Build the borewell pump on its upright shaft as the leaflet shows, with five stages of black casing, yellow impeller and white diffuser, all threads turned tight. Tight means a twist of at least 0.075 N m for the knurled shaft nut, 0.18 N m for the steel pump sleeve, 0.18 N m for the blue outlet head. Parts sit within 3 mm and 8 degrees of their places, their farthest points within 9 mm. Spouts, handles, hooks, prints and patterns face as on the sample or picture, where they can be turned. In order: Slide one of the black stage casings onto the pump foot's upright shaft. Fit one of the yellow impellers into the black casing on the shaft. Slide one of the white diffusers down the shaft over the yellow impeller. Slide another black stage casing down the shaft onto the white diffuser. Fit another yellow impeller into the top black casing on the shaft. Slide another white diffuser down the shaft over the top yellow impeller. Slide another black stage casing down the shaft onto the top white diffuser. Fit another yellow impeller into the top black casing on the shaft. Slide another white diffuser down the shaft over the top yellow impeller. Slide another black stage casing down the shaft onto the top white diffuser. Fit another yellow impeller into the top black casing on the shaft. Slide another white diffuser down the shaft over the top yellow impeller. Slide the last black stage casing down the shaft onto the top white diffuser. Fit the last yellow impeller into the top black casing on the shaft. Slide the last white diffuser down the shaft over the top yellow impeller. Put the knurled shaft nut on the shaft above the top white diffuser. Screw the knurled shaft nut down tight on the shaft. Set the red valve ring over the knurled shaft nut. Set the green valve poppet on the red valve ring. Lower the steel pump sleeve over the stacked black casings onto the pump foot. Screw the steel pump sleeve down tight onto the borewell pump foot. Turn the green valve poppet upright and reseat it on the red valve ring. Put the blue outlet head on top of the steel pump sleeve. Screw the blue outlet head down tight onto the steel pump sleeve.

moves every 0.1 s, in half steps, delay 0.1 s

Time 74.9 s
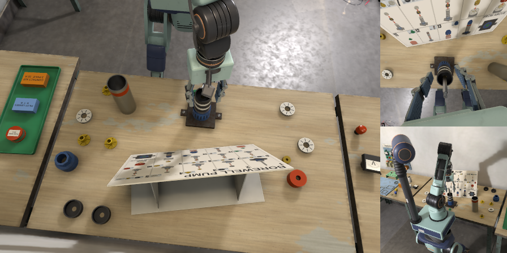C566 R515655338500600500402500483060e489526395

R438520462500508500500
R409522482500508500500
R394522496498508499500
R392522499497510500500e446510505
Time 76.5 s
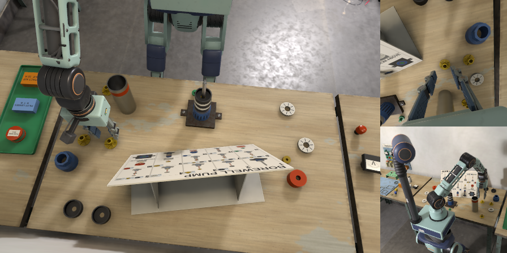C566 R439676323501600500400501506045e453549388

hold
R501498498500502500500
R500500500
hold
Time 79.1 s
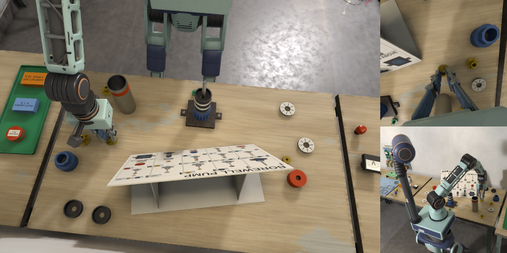C566 R445677324500600499400500499016e456545389

R575434528502504501500
R581436528501504498500
R579436527501504498500
R579438527501504498500e541454539
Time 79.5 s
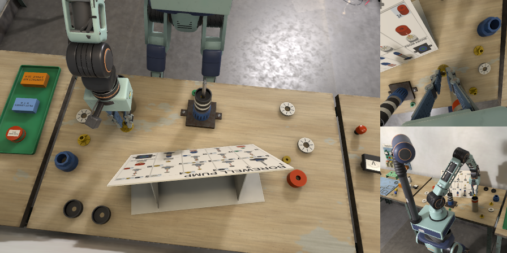C566 R461662330500600499400500502016e467531397

R578440528501504498500
R579438527501504498500
R581436528501504498500
R579438527
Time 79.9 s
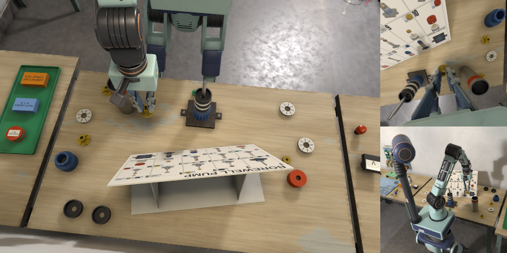C566 R478648336500600499400500505016e477522406

R581436528501504498500
R581440528
R582446529501504498500
R588458532501504498500
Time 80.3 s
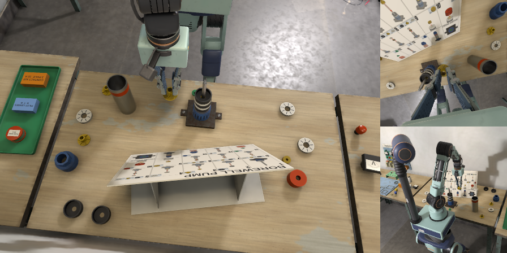C566 R496635342500600499400500508016e488515417

R587476530503504500500
R575494526
R554508516501502498500
R528508510
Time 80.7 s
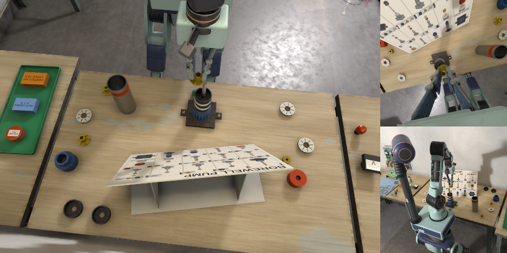C566 R513631348499600500401499510016e493514420

hold
hold
hold
hold
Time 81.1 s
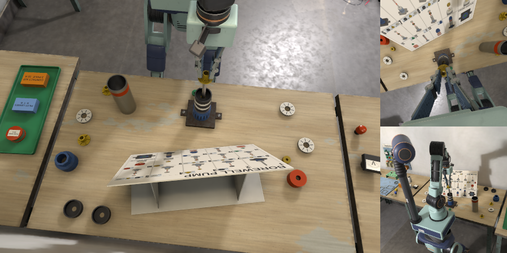C566 R515632349500600500401500511016e493514420

hold
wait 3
R500504497
R500510497
R501520498
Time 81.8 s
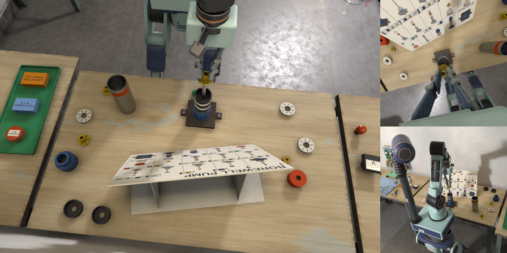C566 R515632349500600500401500511016e493514419

R500530500
R500540500
R500550500
R500568500
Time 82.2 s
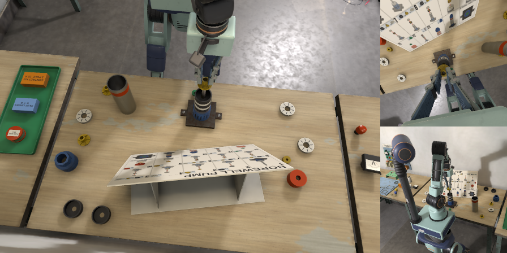C566 R515641349500600501401500511016e492516413

R500576500
R500564500e489522457
R500544500
R498520499
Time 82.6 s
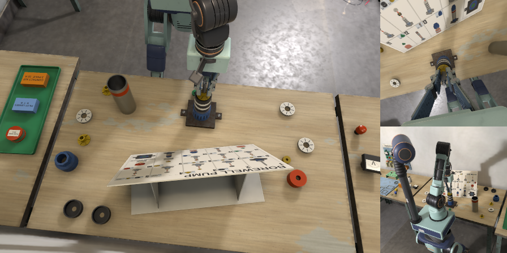C566 R515655349501600501401500511016e490521404

R500506500499500502500
hold
hold
R500500500500500500516
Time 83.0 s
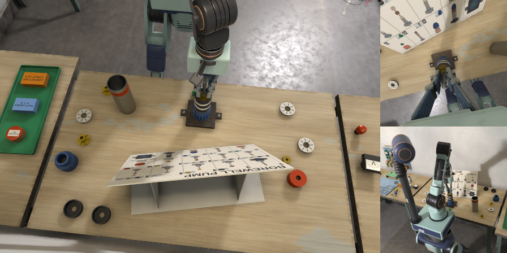C566 R515655349500600500401500511016e490521404

hold
R500498500
hold
hold
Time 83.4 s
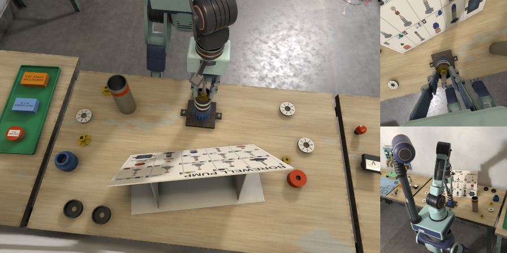C566 R515655349500600500401500511032e490521404

hold
R501482506
R501462514500500500540
R506454536500500500540
R513464553501500498540
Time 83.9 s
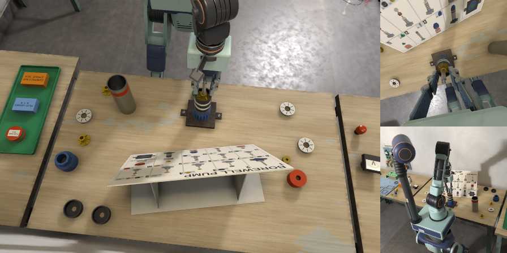C566 R515650351500600500401500511036e491517411

R537484549501500498534
R561506533
R582526511502500501500
R589536496
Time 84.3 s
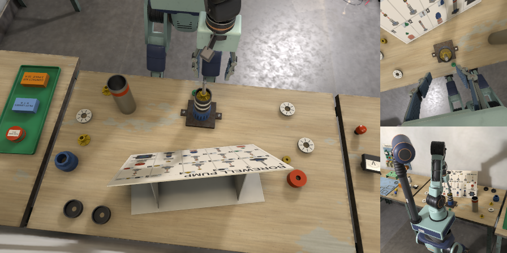C566 R525648360500600500401500511075e496516413

R594540490500500500500
R593540488
R593540491
R594542490
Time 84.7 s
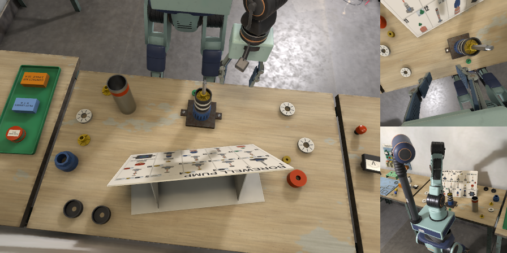C566 R545657358499600500401499511075e505523399

R594540490e551542448
R593540488
R594540490
R594540490
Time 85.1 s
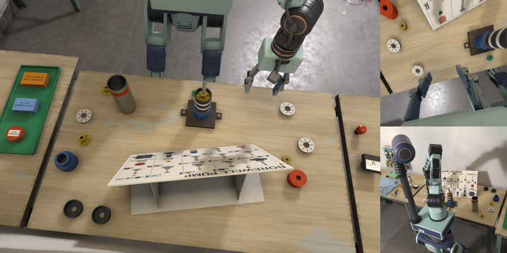C566 R566666356500600501401499511075e518533389

R591540490
R590538489
R572530492
R551522495
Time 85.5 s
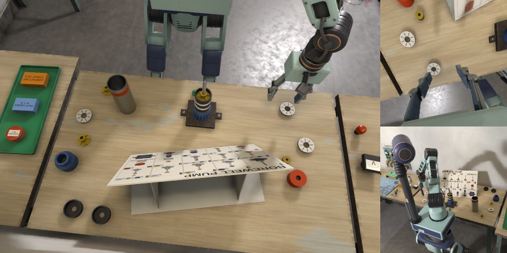C566 R586674354499600501401499511075e531544383

R528512497
R510504498498500499500
hold
hold
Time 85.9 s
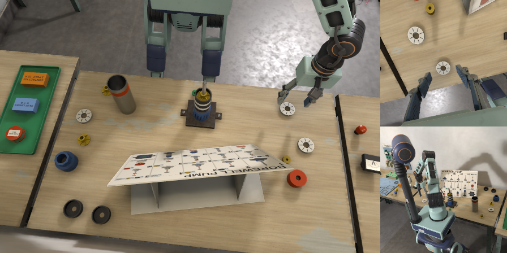C566 R591676354500600500401500511075e534546383

hold
hold
hold
R502516501500494500491
R503536503500488500500
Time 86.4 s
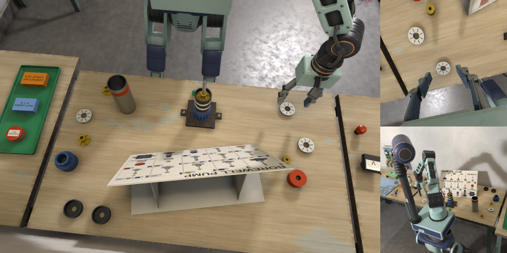C566 R591677354500600500401500510075e534547383

R505550504500484500500e511532481
R503550503500484500500
R502542501500484500500
R500530503500486500500
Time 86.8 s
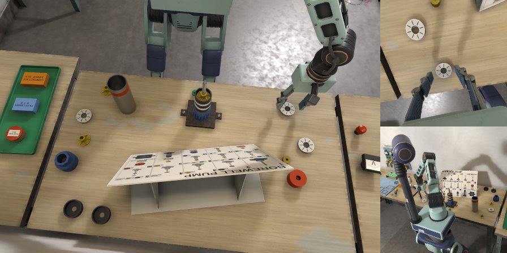C566 R591687354500600500400500499066e537553379

R499514502500492500500
hold
hold
R500500500498500499478
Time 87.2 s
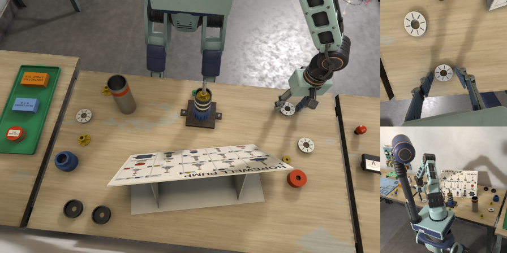C566 R591689355500600500400500494066e537555378

hold
hold
R500500500
hold
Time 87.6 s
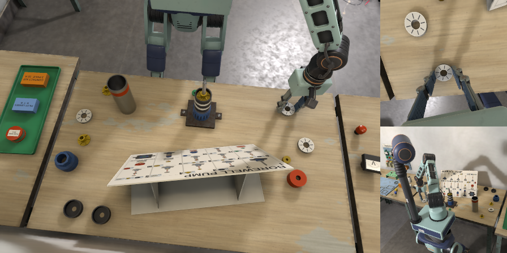C566 R591689355500600500400500494047e537554378

hold
R496478499502500501496
R486452499
R463432498500502500500
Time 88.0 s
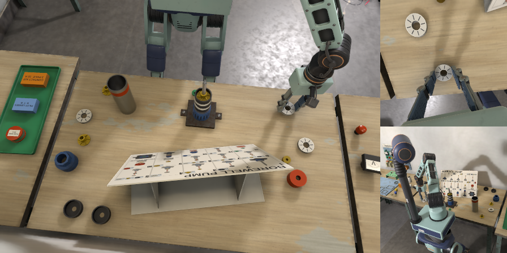C566 R590685354500600500400500494047e535551380

R437426497
R420426496500502500500
R413432495502502501500
R414436494502502501500e426450527
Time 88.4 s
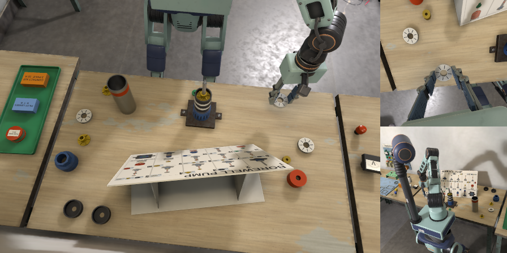C566 R575669354501600499400501495047e521537386

R413434493502502501500
R413436495503502500500
R413436495502504501500
R416436495
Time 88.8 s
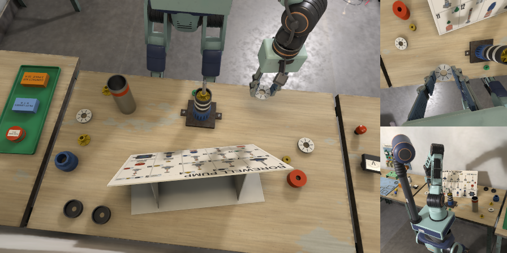C566 R555655352501600499400501497047e506526395

R416436495502502501500
R416436495
R413434495502502501500
R413436495502502501500
